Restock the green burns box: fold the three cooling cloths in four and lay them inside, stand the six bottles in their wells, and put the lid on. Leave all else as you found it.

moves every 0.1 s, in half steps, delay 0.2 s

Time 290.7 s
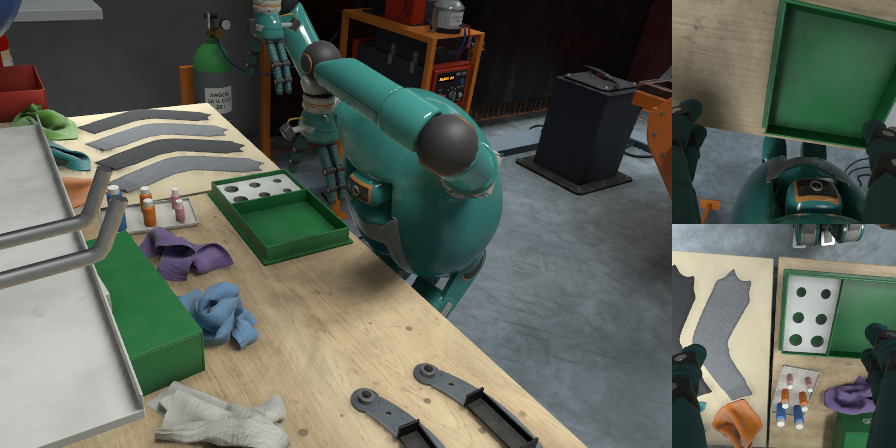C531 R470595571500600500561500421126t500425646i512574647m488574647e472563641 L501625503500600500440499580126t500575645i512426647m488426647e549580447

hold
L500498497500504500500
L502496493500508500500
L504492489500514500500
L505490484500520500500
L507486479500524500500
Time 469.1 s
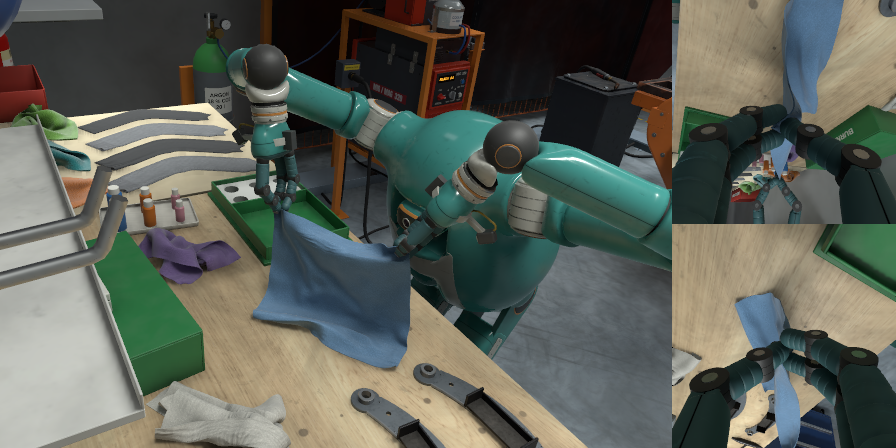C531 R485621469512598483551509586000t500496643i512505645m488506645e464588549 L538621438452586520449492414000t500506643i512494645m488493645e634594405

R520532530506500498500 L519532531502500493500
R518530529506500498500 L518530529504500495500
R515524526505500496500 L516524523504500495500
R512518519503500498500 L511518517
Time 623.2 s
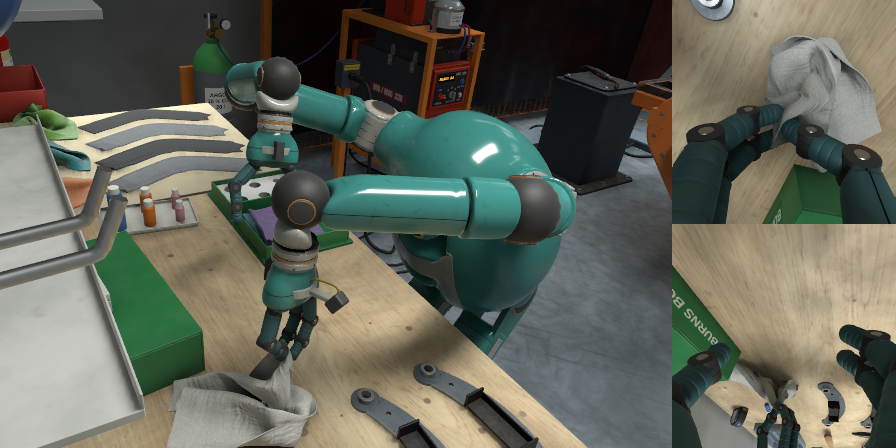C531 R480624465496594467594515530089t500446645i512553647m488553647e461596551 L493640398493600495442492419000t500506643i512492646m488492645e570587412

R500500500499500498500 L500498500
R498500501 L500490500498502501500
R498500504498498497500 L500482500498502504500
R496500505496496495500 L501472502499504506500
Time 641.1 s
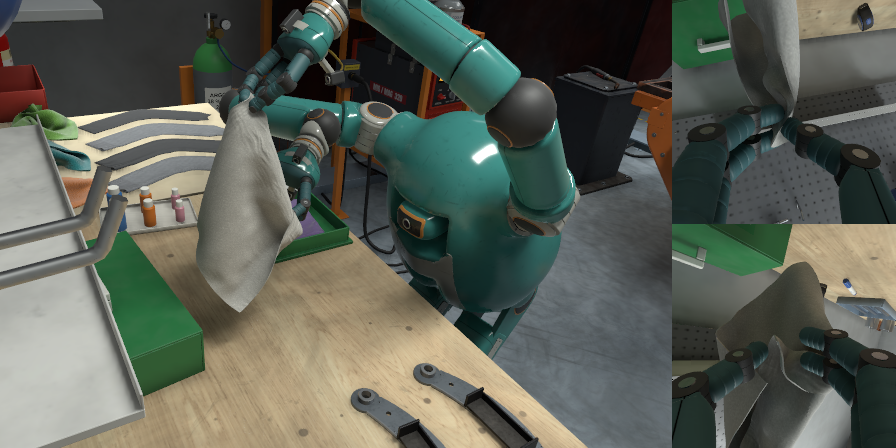C531 R481613447463530412592529472024t500479645i512520646m488521646e456610556 L479564437443562446552476418000t500506643i512492646m488493645e569561434

Rt500499501i500500501m500499501
Rt500503500i500498500m500498500
Rt500506498i500494498m500495499
Rt500501501i500498500m500498501
Rt500500501i500499500m500499500
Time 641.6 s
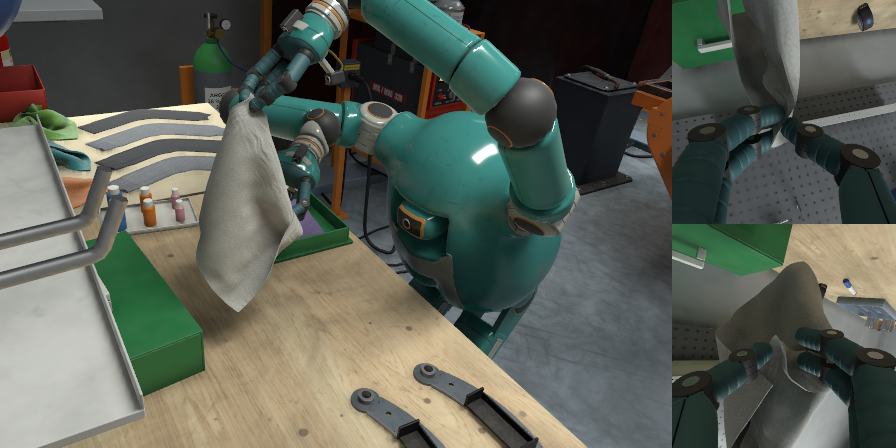C531 R481613447463530412592529472019t500482645i512517646m488518646e456610556 L479564437443562446552476418000t500506643i512492646m488493645e569561434

Rt500503500i500497500m500497500
Rt500501500i500500501m500499500
Rt500505498i500497499m500496499
Rt500499501i500501501m500501501
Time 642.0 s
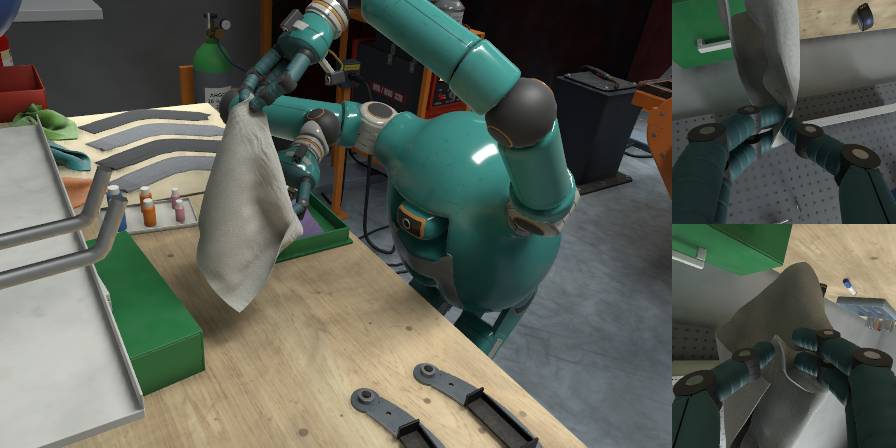C531 R481613447463530412592529472014t500484645i512515646m488516646e456610556 L479564437443562446552476418000t500506643i512492646m488493645e569561434

Rt500503499i500497499m500497499
Rt500499502i500500501m500499501
Rt500502499i500498499m500498499
Rt500506497i500495498m500495498
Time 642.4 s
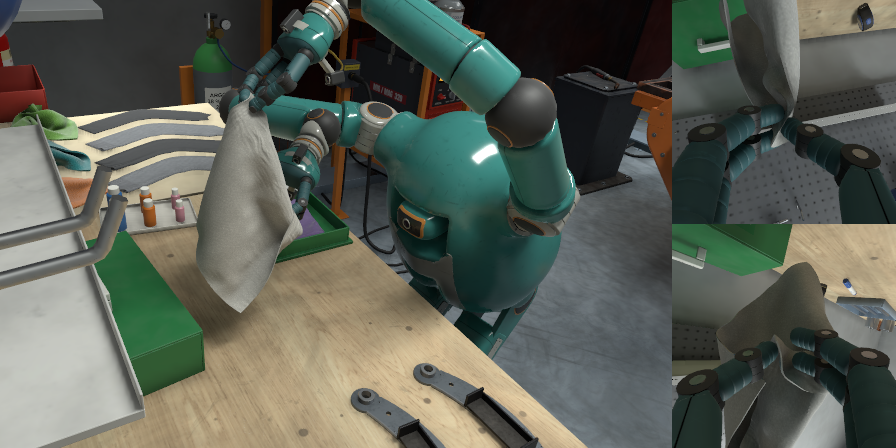C531 R481613447463530412592529472008t500487644i512512646m488513646e456610556 L479564437443562446552476418000t500506643i512492646m488493645e569561434

Rt500512495i500491497m500491497
Rt500510496
Rt500506498
Rt500505499i500495499m500495499
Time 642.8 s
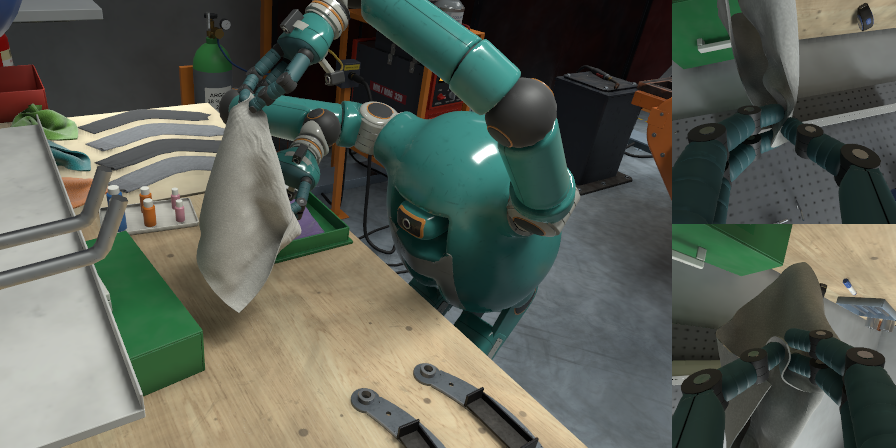C531 R481613447463530412592529472000t500494642i512507644m488508644e456610556 L479564437443562446552476418000t500506643i512492646m488493645e569561434

hold
hold
Rt500506498i500494498m500494498
Rt500507497
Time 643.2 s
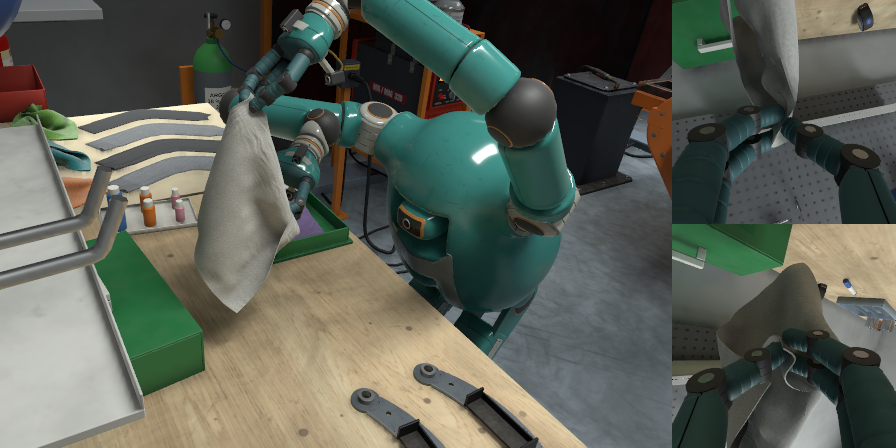C531 R481613447463530412592529472000t500495643i512507645m488507645e456610556 L479564437443562446552476418000t500506643i512492646m488493645e569561434

Rm500493497
Ri500493497
hold
hold
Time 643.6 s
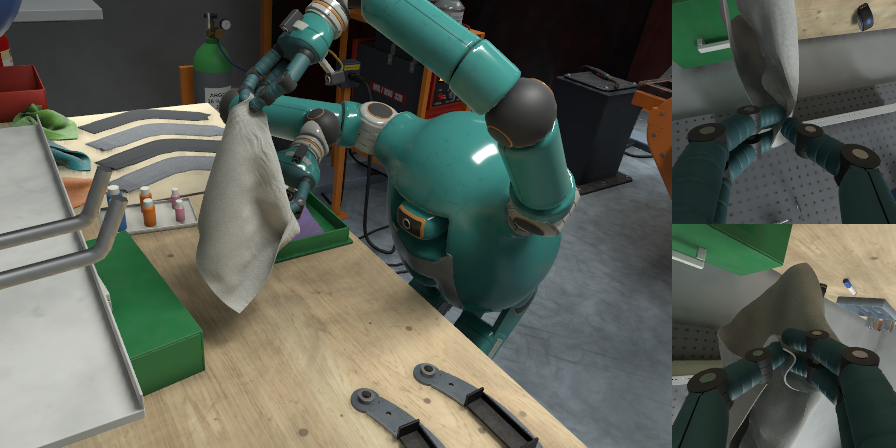C531 R481613447463530412592529472000t500495643i512506645m488507645e456610556 L479564437443562446552476418000t500506643i512492646m488493645e569561434

hold
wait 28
R499494506504500502500 L507504492502504499500
R499486511506498505500 L515508483502510499500
R496476518509496508500 L525512470500514500500
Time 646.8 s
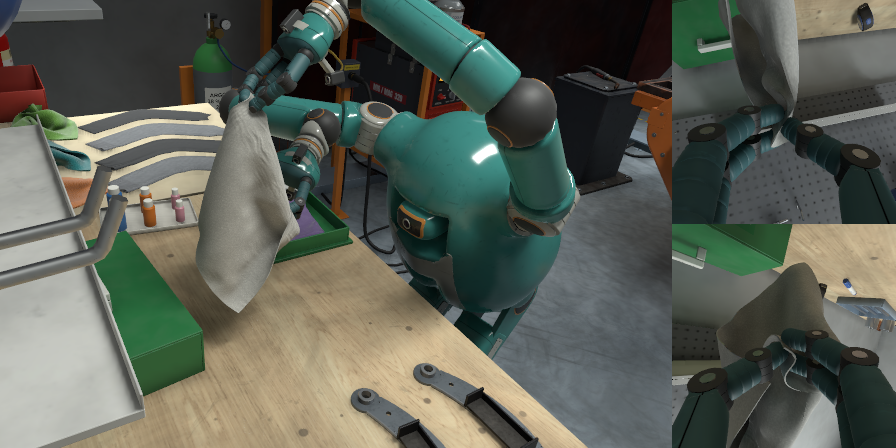C531 R481613447463530412592529472000t500495643i512506645m488507645e456610556 L479564437443562446552476418000t500506643i512492646m488493645e569561434

R494470522512494509500 L532516463500518500500
R492464526516492511500 L537520459500522500500e559522442
R492462529517492512500 L537522456502524499500
R495462529517492512500 L535522457502524499500
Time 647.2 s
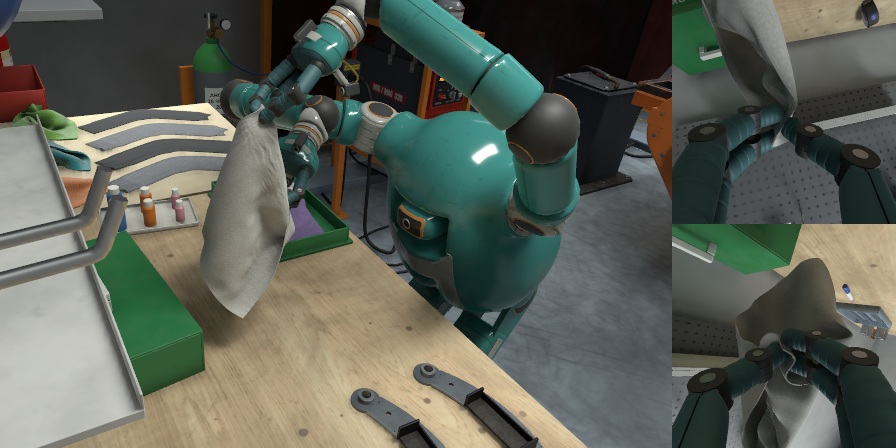C531 R480608451464534413591535477000t500495643i512506645m488507645e457605560 L483567431438562452543476413000t500506643i512492646m488493645e576565425

R497464525517492512500 L533522461500524500500
R496464521517494512500 L530522467500524500500
R498468520517494512500 L525522470502524499500
R499470516517492512500 L517522479502524499500
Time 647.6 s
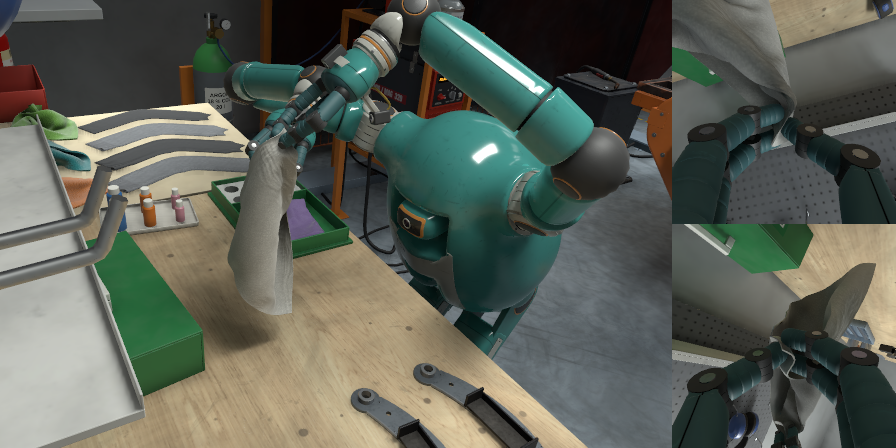C531 R479601457466542416588546488000t500495643i512506645m488507645e458597565 L491571423431562464527475407000t500506643i512492646m488493645e590571414

R501470512517492512500e511468501 L511524489503524500500
R503472508515492513500 L508524494504520499500
R505476504514492515500 L506524498506516498500
R507478502513490517500 L501526502507512499500
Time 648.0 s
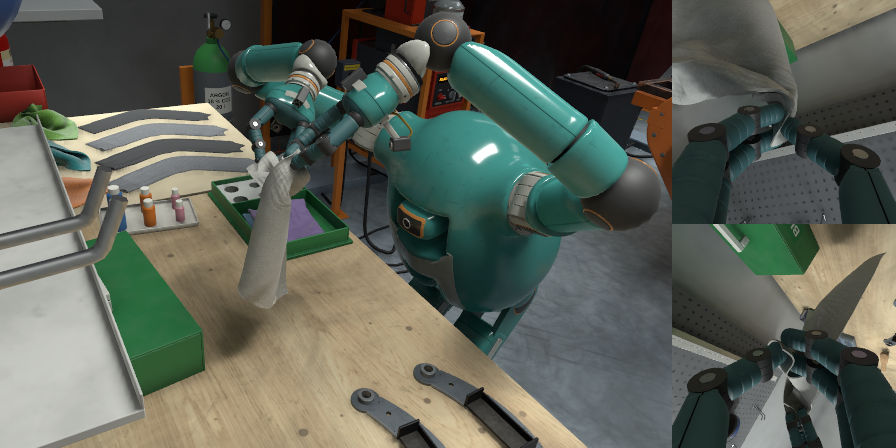C531 R479594461467549420583555499000t500495643i512506645m488507645e460590567 L495576418425563477509476403000t500506643i512492646m488493645e599578408

R507478502513490517500 L500524500507512499500
R508478501513492517500 L501524502507512499500
R507478502513492517500 L501524502509512498500
R508480501513490517500 L500526500509512498500
